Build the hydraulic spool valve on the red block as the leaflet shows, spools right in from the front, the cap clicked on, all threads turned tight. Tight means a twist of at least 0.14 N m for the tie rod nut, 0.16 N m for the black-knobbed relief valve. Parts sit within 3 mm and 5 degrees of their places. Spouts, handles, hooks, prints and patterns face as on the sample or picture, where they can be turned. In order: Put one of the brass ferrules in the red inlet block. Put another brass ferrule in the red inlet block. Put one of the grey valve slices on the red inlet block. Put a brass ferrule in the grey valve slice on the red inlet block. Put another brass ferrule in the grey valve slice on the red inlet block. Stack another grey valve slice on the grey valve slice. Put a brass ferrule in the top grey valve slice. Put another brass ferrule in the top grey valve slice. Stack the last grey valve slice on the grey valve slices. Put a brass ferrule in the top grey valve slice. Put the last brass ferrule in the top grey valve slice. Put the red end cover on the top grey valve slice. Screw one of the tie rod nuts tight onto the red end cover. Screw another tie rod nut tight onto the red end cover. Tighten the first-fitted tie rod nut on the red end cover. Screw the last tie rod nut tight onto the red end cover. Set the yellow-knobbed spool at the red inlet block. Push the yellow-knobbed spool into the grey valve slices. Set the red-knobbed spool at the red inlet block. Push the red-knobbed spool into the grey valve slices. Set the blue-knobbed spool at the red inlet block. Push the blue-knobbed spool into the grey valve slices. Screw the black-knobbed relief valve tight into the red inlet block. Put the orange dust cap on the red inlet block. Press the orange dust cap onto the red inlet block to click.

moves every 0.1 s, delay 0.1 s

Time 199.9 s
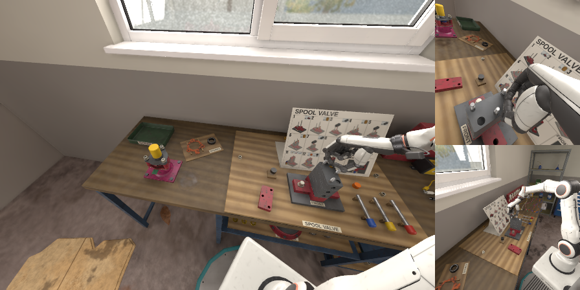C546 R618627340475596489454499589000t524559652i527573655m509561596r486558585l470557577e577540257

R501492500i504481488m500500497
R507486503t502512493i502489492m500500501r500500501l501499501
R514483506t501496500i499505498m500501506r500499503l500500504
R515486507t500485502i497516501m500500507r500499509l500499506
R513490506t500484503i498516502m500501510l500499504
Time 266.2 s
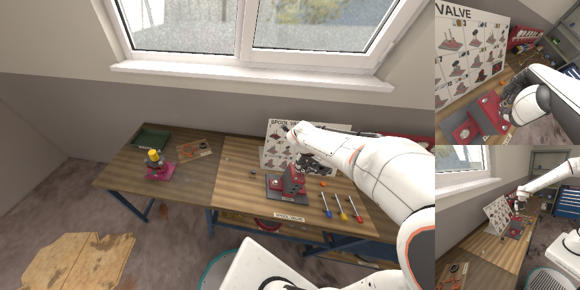C547 R600646348500600499596501529018t522547677i534586678m509586677r486557593l470555584e551533248

R500500498502468500500
R501500498502483500500
R500502499
R500503500
R500503499
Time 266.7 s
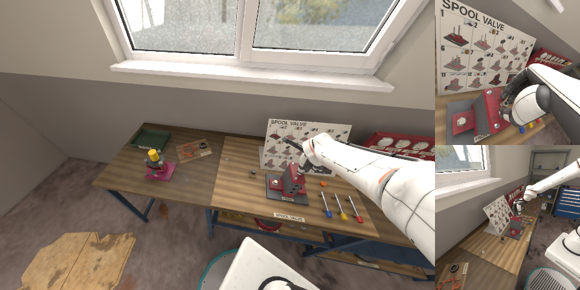C547 R600647348500600500579500562018t522547677i534586678m509586678r486557593l470555584e549531238

hold
R500501499
hold
Rt499499500m500500501
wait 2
R500498498t500503501i500495500m500495500
R500496498t500504500m500494499
Rt500505500i500495500m500499499
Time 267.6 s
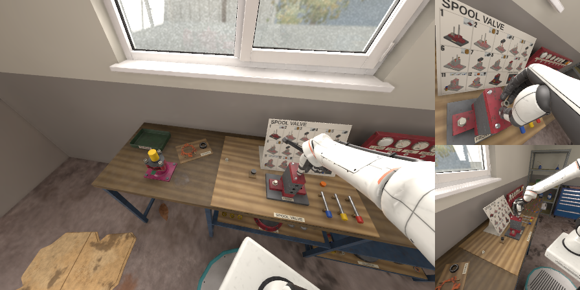C547 R600647348500600500579500562015t521548677i534584678m509585679r486557593l470555584e549531238

R500498499500503500500t501506498i499497499m500495498
R500499499500517500500t502518494i498492497m499489495r500500496l500501497
R500499500500532500500t501513495i498494497m499491496l501500496
R500498501500540500500t501514495i498492497m500492496r500500496l501501496
R501498501500545500500t501516494i498491496m500492496r500500496l501501496
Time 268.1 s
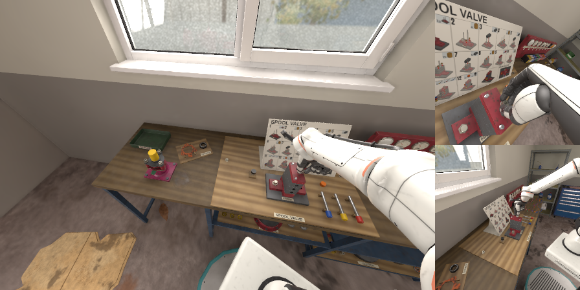C547 R600647348499600501594500533007t522554675i533581678m508582677r486557590l470556581e550532242

R501498500500549499500t502523491i498488495m500489495r500500496
R501498500499552499500r500501496l500501497
R502498500499554500500t502524491i497487496m499488495r499501496l500501497
R503498499499555501500r499501496l500501497
R503498499500555501500i497488496r499501496l500501497
